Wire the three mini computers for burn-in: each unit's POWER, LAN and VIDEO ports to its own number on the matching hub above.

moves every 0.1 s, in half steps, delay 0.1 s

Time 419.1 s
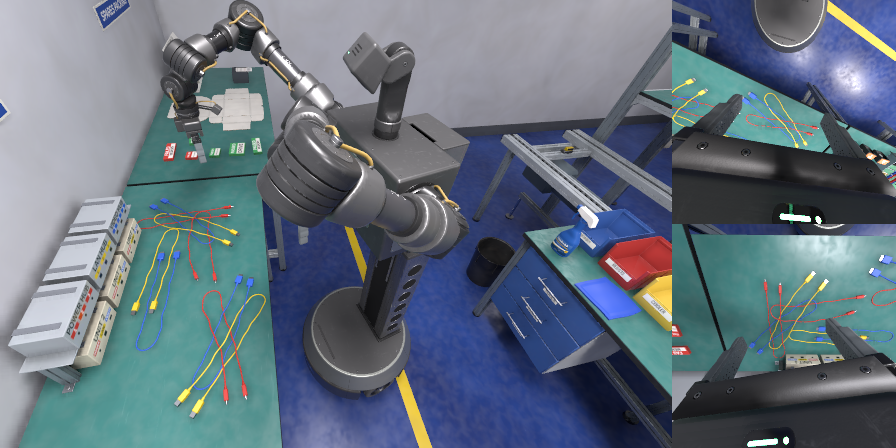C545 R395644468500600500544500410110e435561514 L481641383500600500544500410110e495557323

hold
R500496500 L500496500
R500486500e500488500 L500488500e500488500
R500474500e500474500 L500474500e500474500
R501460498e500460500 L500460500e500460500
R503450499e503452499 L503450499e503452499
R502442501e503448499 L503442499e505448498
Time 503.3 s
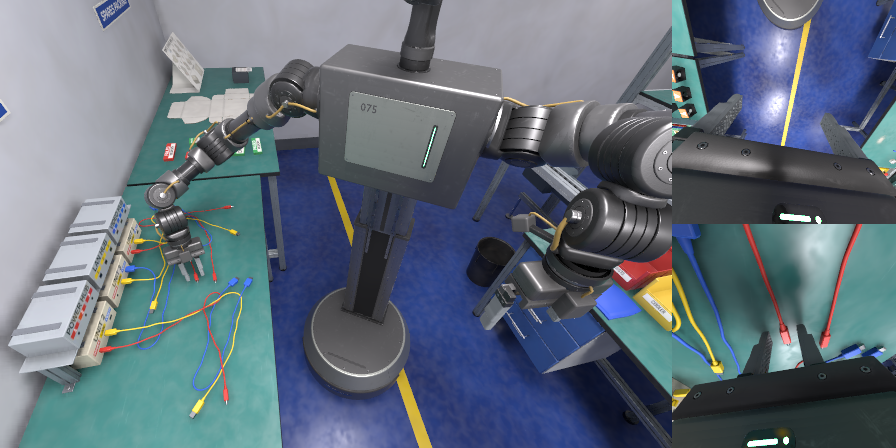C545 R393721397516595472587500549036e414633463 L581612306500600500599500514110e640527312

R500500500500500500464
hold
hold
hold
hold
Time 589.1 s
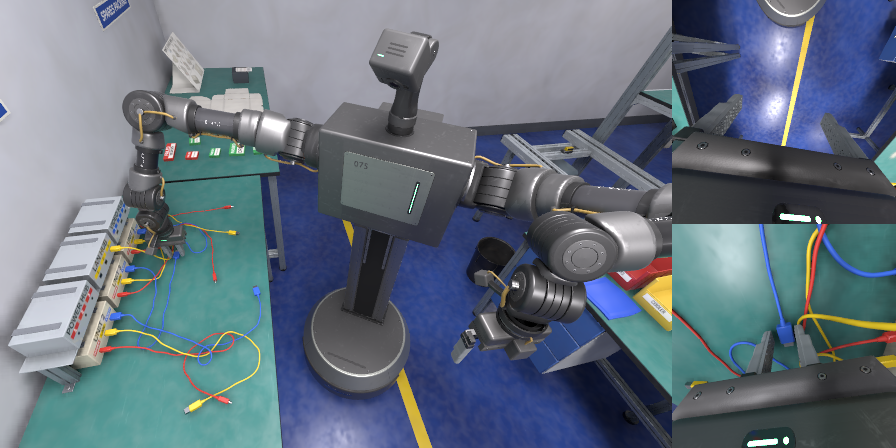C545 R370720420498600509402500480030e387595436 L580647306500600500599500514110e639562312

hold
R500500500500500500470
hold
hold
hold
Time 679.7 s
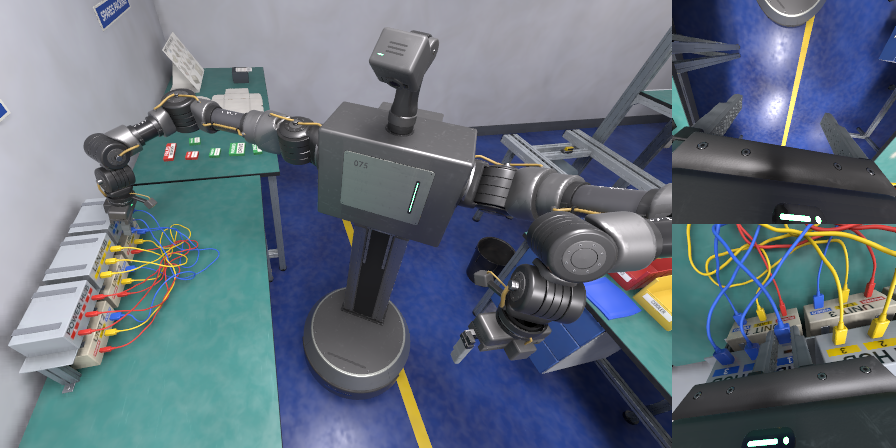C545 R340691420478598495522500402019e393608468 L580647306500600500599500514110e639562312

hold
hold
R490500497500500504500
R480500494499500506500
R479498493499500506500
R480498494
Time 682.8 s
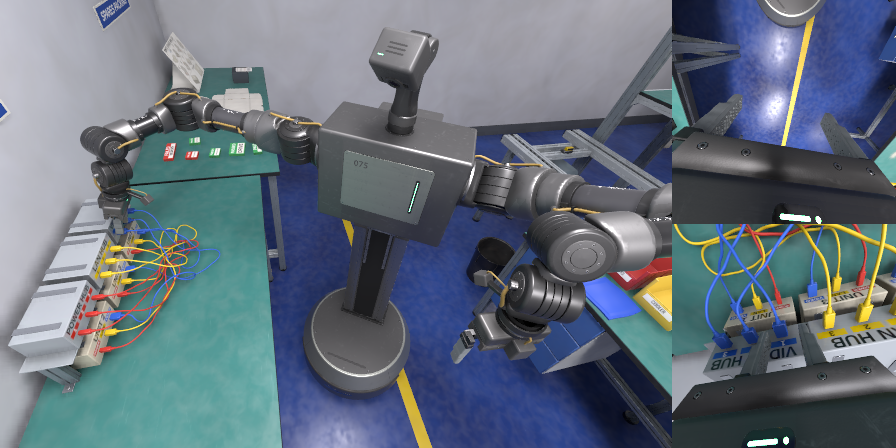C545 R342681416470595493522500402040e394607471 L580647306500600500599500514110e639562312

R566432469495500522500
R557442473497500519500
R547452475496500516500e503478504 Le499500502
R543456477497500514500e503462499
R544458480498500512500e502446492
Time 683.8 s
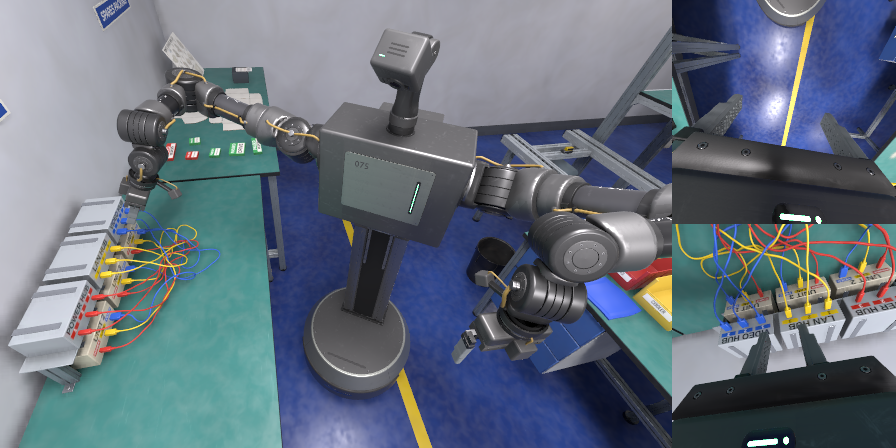C545 R361661407451586489521500402040e396595473 L580647306500600500599500514110e639562312

hold
hold
hold
R504498502
hold
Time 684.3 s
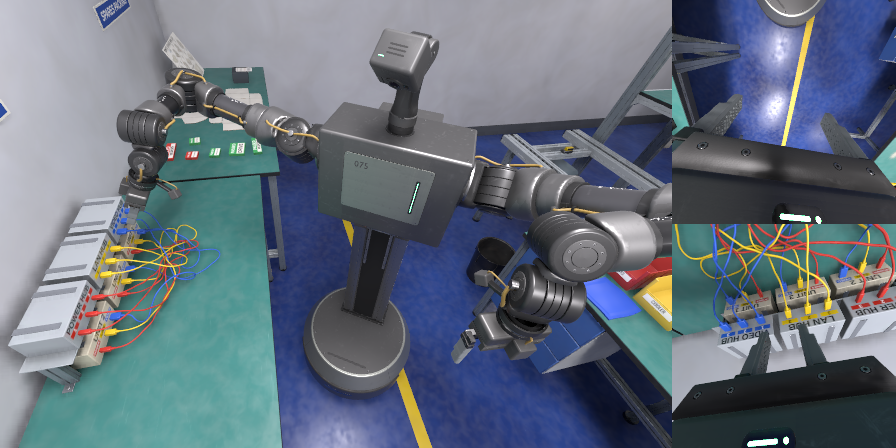C545 R361661407451587489522500402040e396595473 L580647306500600500599500514110e639562312

R501498503
hold
hold
hold
hold
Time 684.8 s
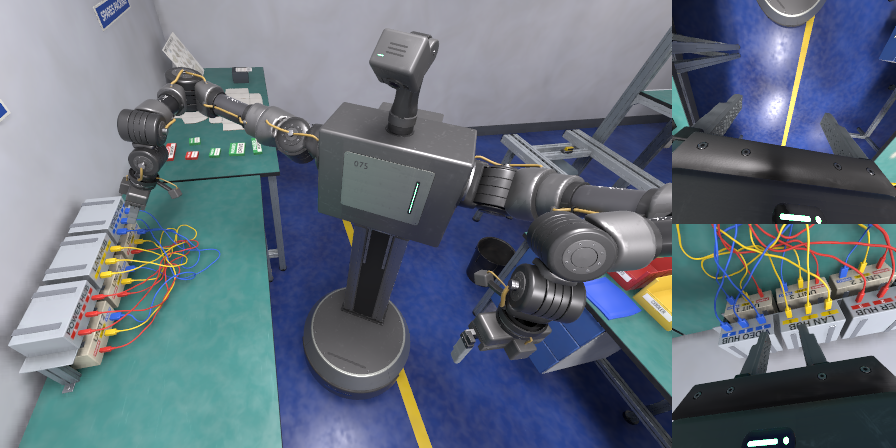C545 R361661407451587489522500402040e396594473 L580647306500600500599500514110e639562312

hold
hold
hold
hold
hold
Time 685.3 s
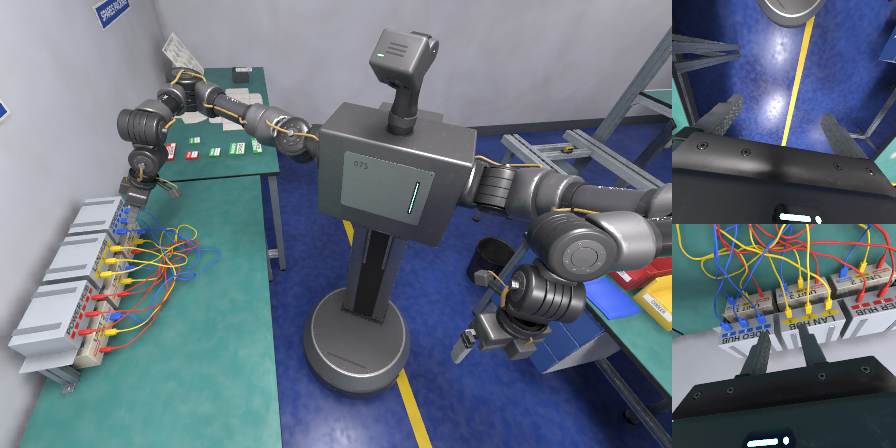C545 R361661407451587489522500402040e396594473 L580647306500600500599500514110e639562312

done
